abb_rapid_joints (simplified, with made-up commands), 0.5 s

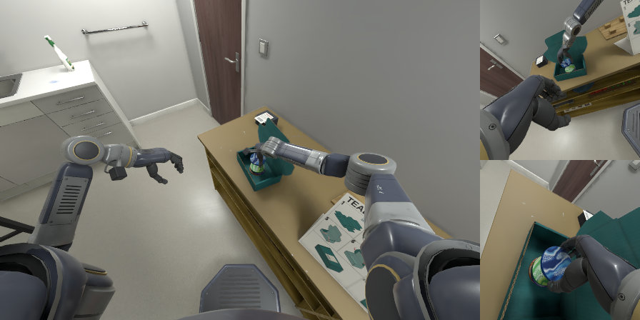R joints 21 68 -103 57 46 -40 54, 648 -104 903, 0 0 -100, 99 12 0, 76, tips 15 5 125, 21 97 125, 4 95 125, -12 91 122, -28 91 108. L joints 76 51 -66 108 82 -86 -23, 421 233 1096, -6 -18 -98, -70 71 -9, 45, tips 15 -17 125, 21 -77 125, 4 -77 125, -12 -78 122, -28 -80 109. Torso joints 706. Base. Head -1 51. Camera 110 0 1562, 63 -1 -78, -1 -100 0
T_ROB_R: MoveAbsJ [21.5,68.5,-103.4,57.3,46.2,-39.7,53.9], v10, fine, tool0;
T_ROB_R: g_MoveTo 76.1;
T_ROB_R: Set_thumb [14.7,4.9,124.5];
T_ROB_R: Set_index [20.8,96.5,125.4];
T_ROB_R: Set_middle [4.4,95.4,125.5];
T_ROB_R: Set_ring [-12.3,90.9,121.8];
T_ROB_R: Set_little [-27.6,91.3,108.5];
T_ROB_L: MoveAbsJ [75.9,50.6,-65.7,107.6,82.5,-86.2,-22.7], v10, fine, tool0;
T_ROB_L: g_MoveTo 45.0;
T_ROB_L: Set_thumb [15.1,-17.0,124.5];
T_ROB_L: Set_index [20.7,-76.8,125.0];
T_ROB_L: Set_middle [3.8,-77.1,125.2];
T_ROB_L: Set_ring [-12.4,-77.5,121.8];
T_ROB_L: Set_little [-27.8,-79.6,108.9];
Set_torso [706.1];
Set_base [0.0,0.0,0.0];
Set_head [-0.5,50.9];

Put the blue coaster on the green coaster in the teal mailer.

T_ROB_R: MoveAbsJ [19.3,64.4,-103.3,51.5,43.9,-35.8,53.7], v80, fine, tool0;
T_ROB_R: g_MoveTo 61.2;
T_ROB_R: Set_thumb [15.9,21.7,124.3];
T_ROB_R: Set_index [20.1,85.7,126.5];
T_ROB_R: Set_middle [4.8,89.4,125.5];
T_ROB_R: Set_ring [-12.3,90.8,121.8];
T_ROB_R: Set_little [-28.0,92.6,107.9];
T_ROB_L: g_MoveTo 44.7;
T_ROB_L: Set_thumb [15.3,-17.0,123.8];
T_ROB_L: Set_index [20.7,-76.8,124.9];
T_ROB_L: Set_middle [3.9,-76.6,126.0];
T_ROB_L: Set_ring [-12.4,-77.3,121.8];
T_ROB_L: Set_little [-27.8,-79.4,108.9];
Set_base [0.0,0.3,0.0];
